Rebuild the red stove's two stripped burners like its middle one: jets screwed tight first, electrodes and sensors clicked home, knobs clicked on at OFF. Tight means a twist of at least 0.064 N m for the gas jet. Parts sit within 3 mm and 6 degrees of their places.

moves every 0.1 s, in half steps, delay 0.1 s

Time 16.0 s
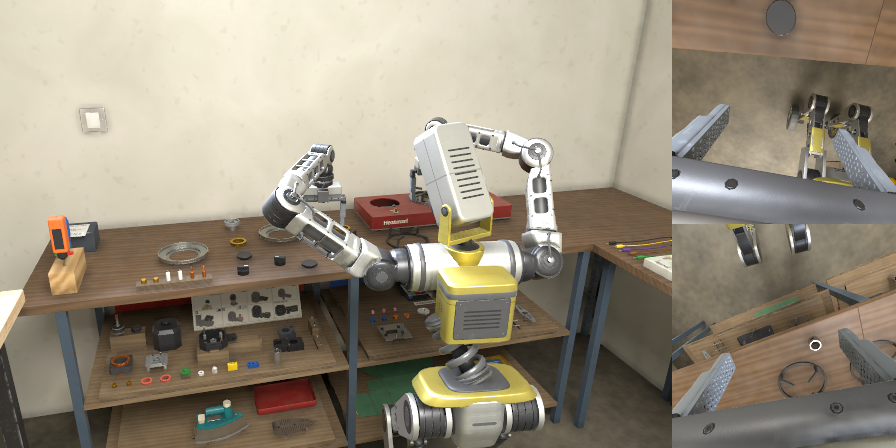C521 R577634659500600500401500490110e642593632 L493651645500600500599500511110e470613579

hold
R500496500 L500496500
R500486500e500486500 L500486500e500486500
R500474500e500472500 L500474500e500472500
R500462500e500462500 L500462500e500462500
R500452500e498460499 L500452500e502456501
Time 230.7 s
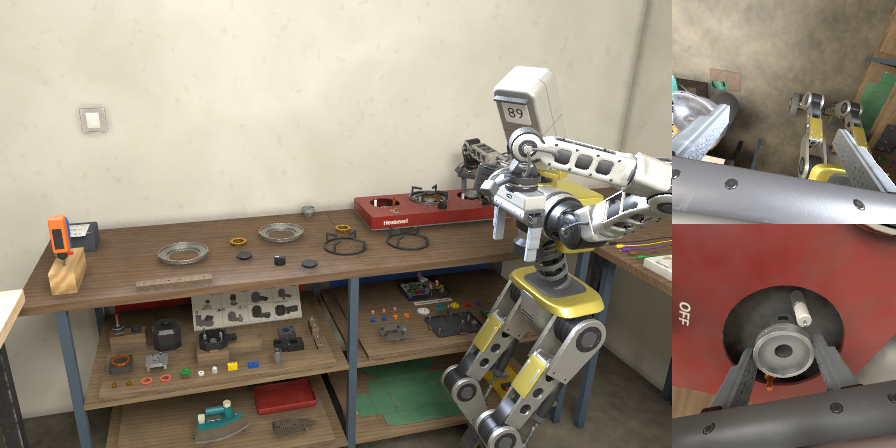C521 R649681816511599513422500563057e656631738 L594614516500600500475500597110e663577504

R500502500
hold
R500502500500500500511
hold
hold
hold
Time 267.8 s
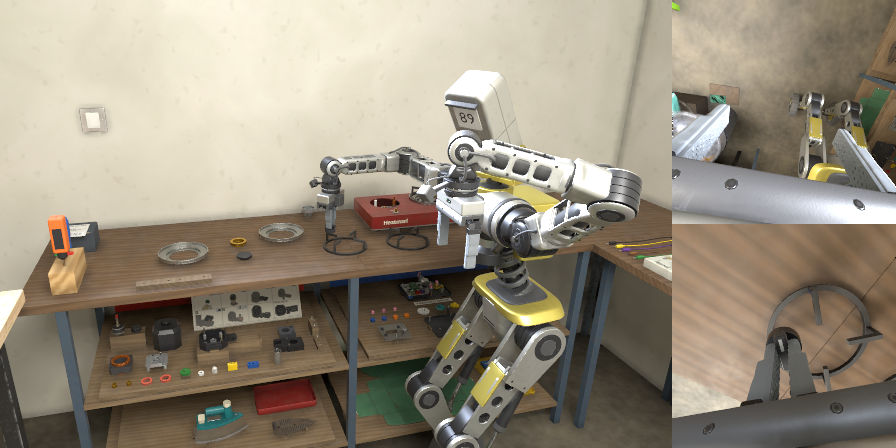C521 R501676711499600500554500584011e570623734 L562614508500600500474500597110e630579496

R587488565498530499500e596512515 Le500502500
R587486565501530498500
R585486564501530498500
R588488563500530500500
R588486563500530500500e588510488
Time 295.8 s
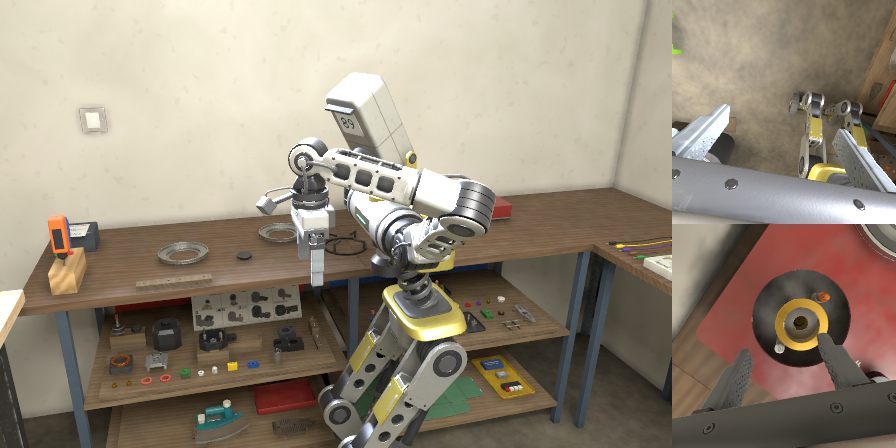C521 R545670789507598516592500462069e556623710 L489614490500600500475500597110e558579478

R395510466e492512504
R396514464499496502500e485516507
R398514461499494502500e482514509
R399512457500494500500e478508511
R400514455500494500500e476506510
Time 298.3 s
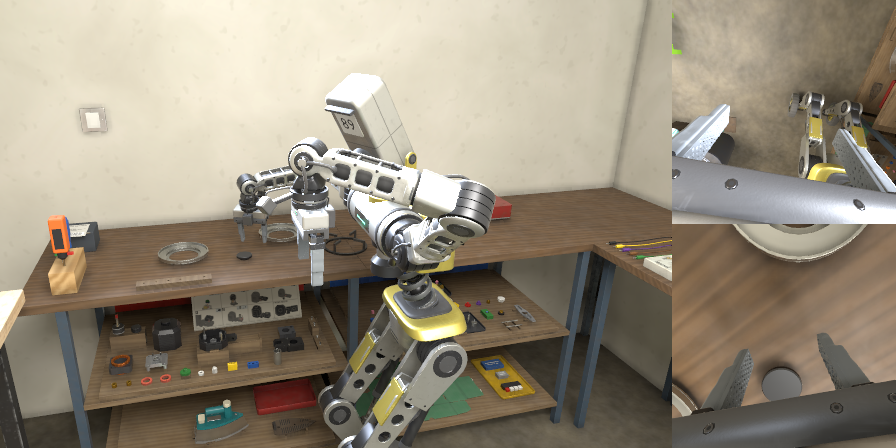C521 R431688701503598517599500483069e497624715 L489614490500600500475500597110e558579478

R477512452500498500500e460496484
R488506475e478494492
hold
R500500500
hold
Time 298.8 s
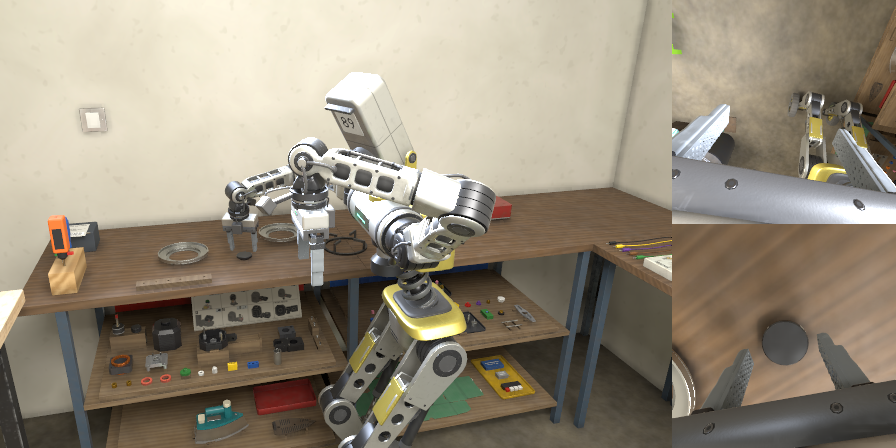C521 R425690690503598517599500485069e487624711 L489614490500600500475500597110e558579478

R500502500
R500512500
R500524500
R500526500
R500520500
R500510500
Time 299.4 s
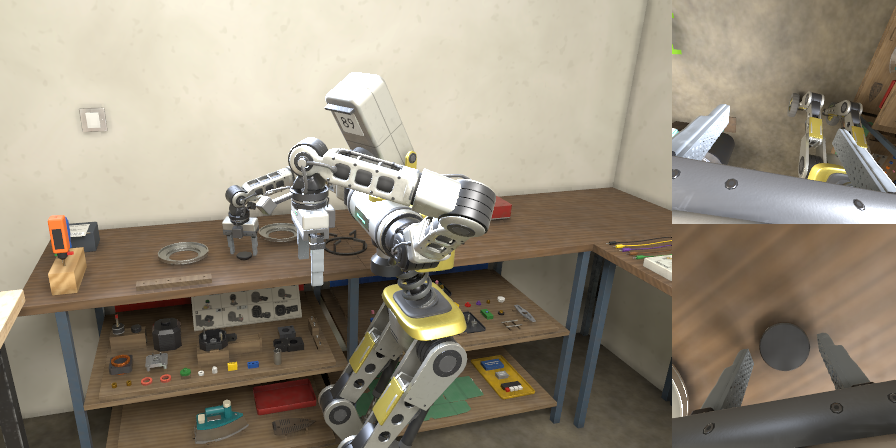C521 R425694690503599517599500485069e487624711 L489614490500600500475500597110e558579478

R500504500
hold
R500500500500498500460
R500500500500498500460
R500500500500500500460
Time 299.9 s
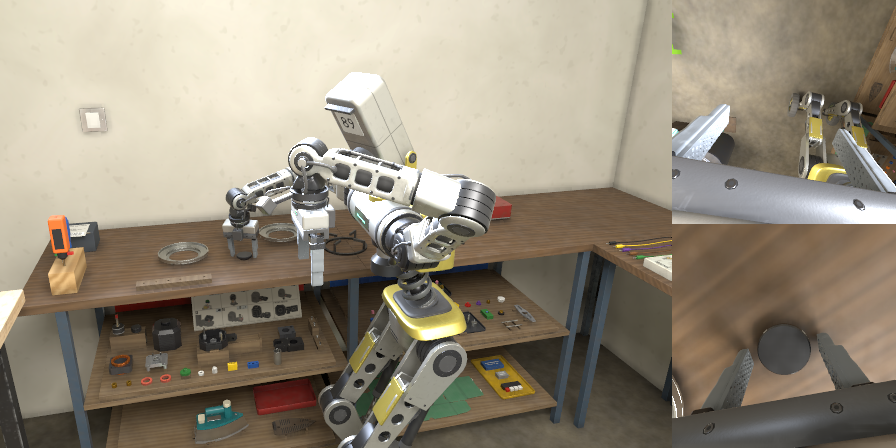C521 R425695690503599517599500486064e487624711 L489614490500600500475500597110e558579478

R500500500500500500490
R500500500500500500490
R500500500500500500490
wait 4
R502480504
R507464515
R515466537
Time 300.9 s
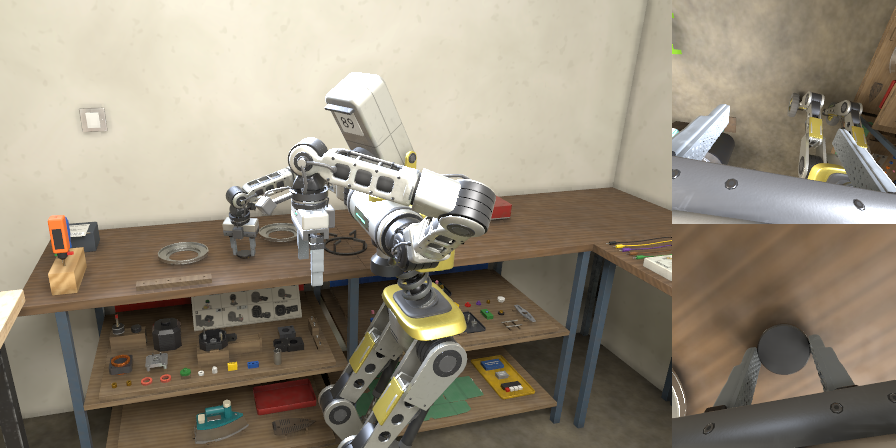C521 R425693690502599517599500486053e487624711 L489614490500600500475500597110e558579478

R527476560
R539480578
R545482587
R548482592e574508517
R551482591e571510513
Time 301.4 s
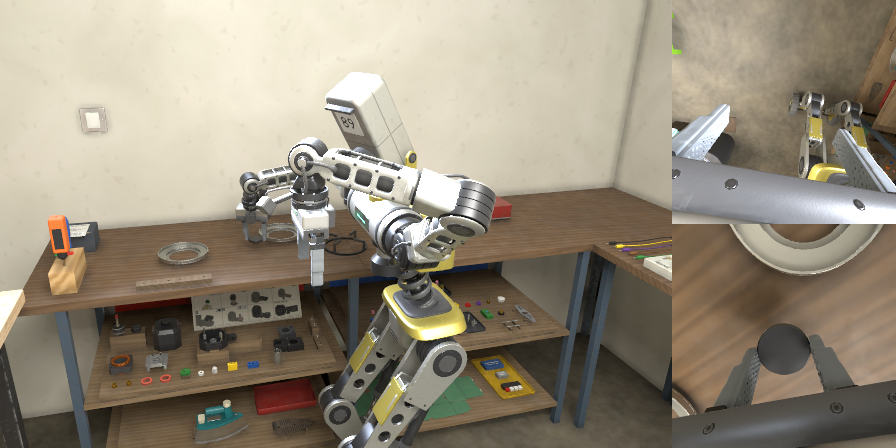C521 R435686709502599517599500486053e501624717 L489614490500600500475500597110e558579478

R556484587e566510509
R557486586e569510506
R561486584
R562486582
R566486580
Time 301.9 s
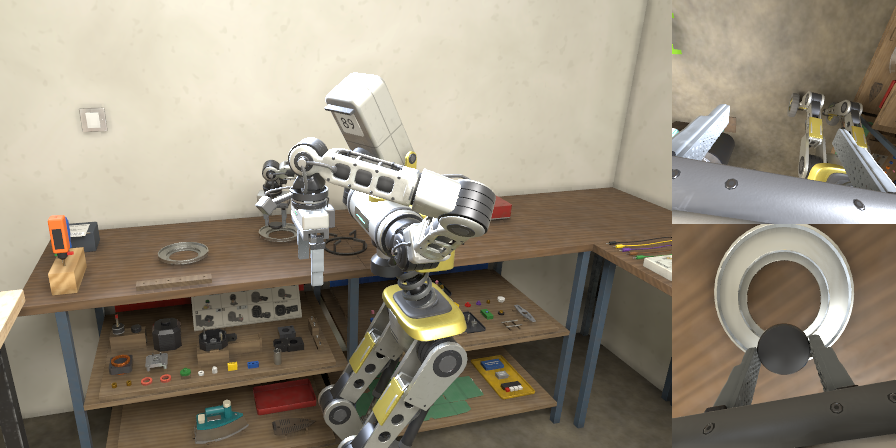C521 R451682733502599517599500486053e520627719 L489614490500600500475500597110e558579478

R568484578
R570484575e553506493
R575486571e549508492
R577486568e551506489
R580484567e547502489
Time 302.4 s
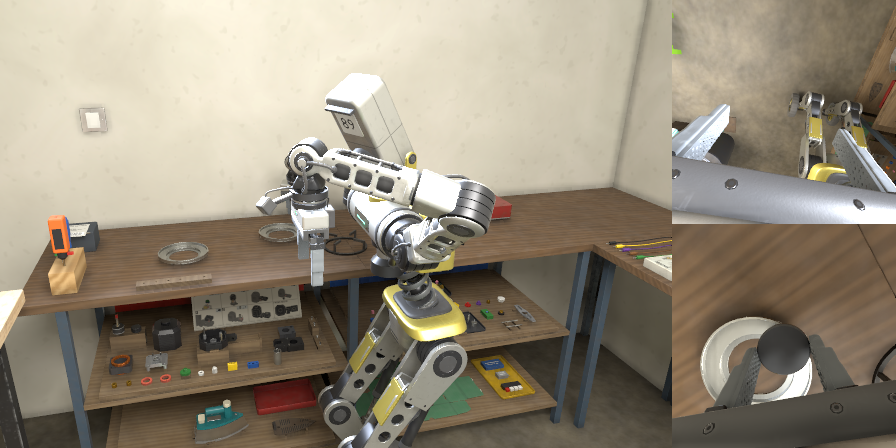C521 R470679753502599517599500486053e535628718 L489615490500600500475500597110e558579478

R581484563e542502488
R583486560
R587486557
R589484554
R590484550e535498485
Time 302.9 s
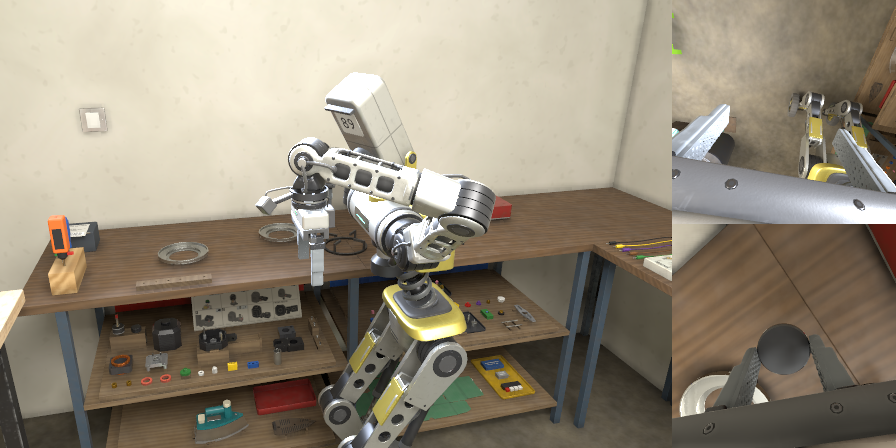C521 R493675770502599517599500486053e546627714 L489614490500600500475500597110e558579478

R591486548e528502488
R593486545
R595486541
R596484537
R598484534
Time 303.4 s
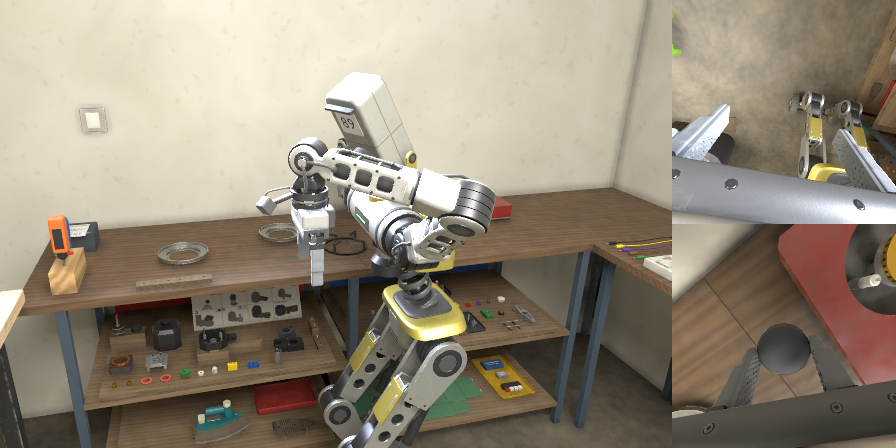C521 R519671782502599517599500486053e553626711 L489614490500600500475500597110e558579478

R598488531e515494493
R600490528e511496495
R595496524e505496496
R588502520
R570510514
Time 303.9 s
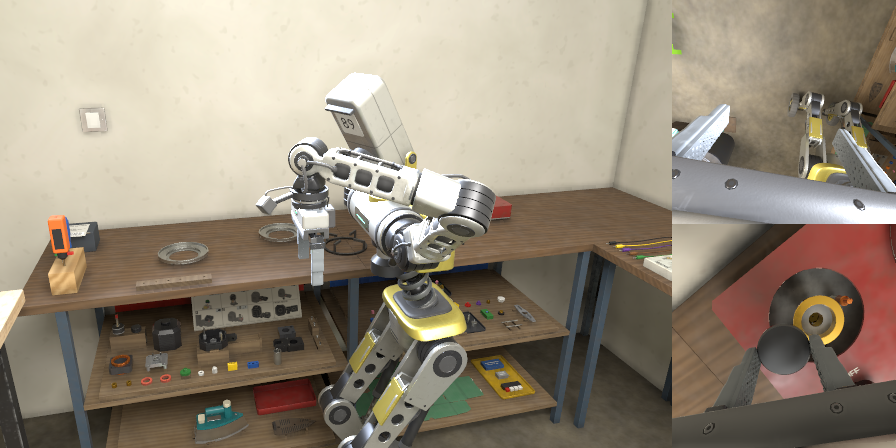C521 R545669790502599517599500486053e556623710 L489614490500600500475500597110e558579478

R549510510
R524506504
hold
hold
R502508501
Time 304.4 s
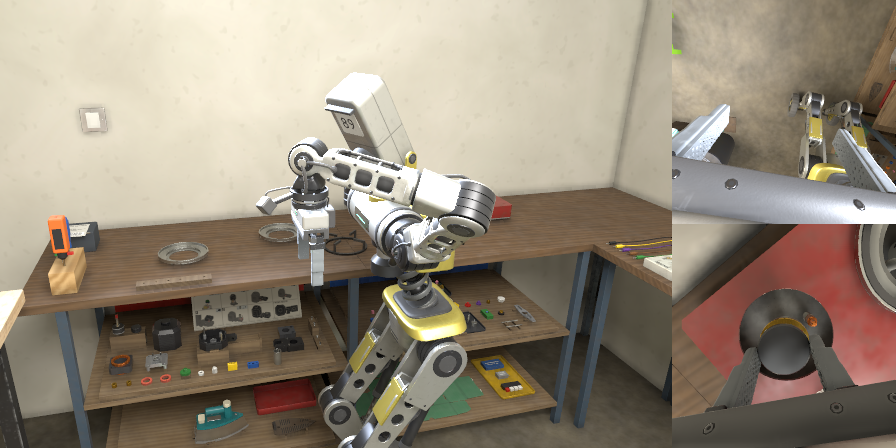C521 R554670791503598517599500486053e556623710 L489614490500600500475500597110e558579478

R503516502
R502522501
R500522500
hold
R500504500
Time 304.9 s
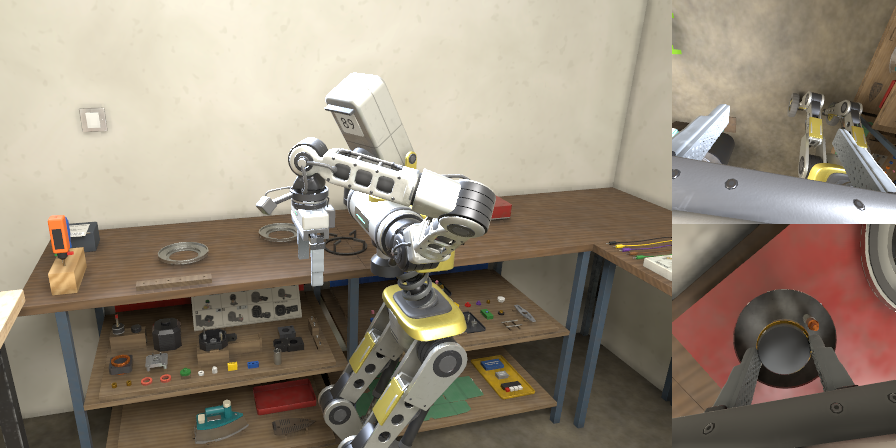C521 R555675791503598517599500486053e556625710 L489614490500600500475500597110e558579478

hold
hold
R500502500500500500513
hold
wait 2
R496490499
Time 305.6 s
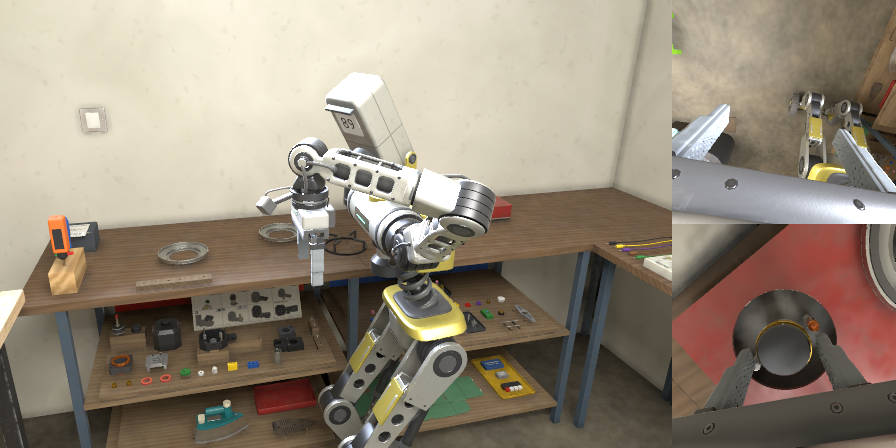C521 R555675791503598517599500486066e556626710 L489614490500600500475500597110e558579478

R489470498499502502500
R474462492499504502460
R451472486498506499460
R429486480497508501460
R412500476496512502489e495508504 Le500500500
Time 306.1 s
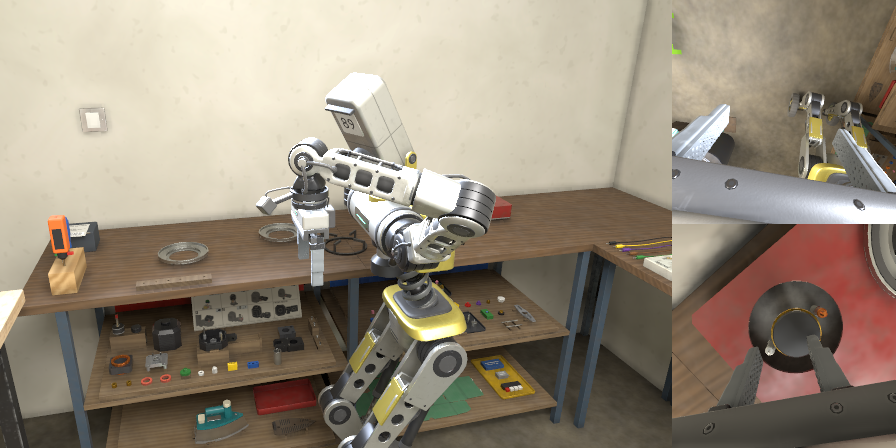C521 R549669790503599517599500483033e557623710 L489614490500600500475500597110e558579478

R404510473496512502500e489516505
R400516472494512501500e479516510
R403518472494512501500
R403518472496512502500
R403518472496512502540
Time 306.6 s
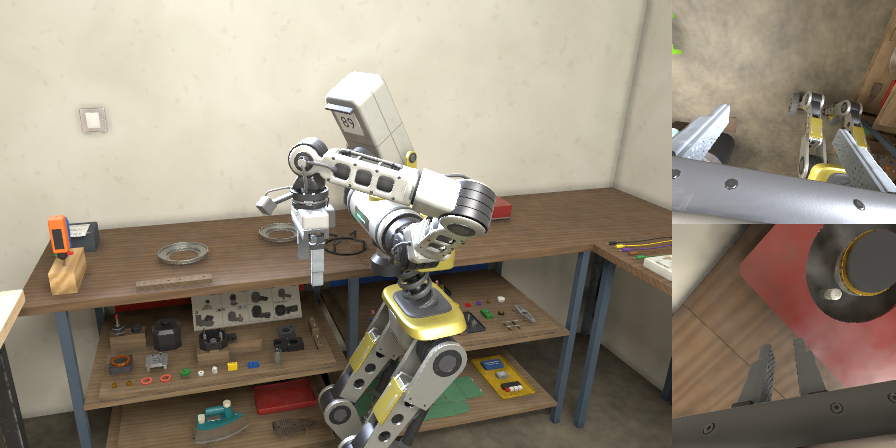C521 R523671783504599512596500473022e553626712 L489614490500600500475500597110e558579478

R402520469496512502540
R402520469496514502540e457510517
R404518470496514502511e449514518
R404518470494512501460e447508514
R402518469496512502460e445504513
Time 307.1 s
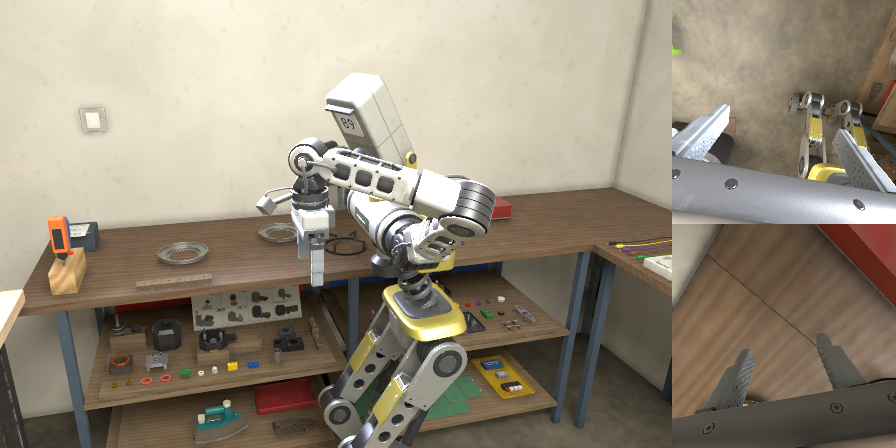C521 R497677775503600509592500461066e542628716 L489614490500600500475500597110e558579478

R404518470496512502460e442504511
R402518469496512502486e438500508
R403518467496512502500e435500506
R403518467496512502500
R403518467496512502500
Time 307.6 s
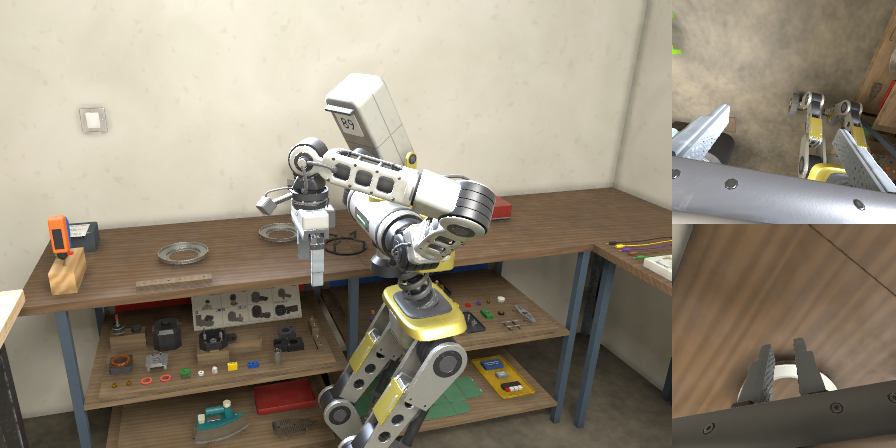C521 R470682766503600505587500451022e525629719 L489614490500600500475500597110e558579478

R405518469498512503500
R408518468498512503500
R412518469496510502500
R425516475496508502500
R443514480499508502500
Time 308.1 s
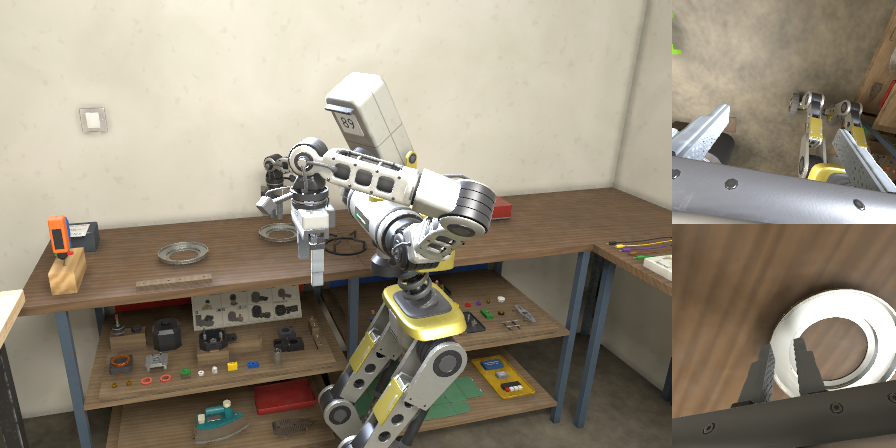C521 R445687758501600501581500441022e504625717 L489614490500600500475500597110e558579478

R465508488
hold
hold
R500500500499500502500
hold
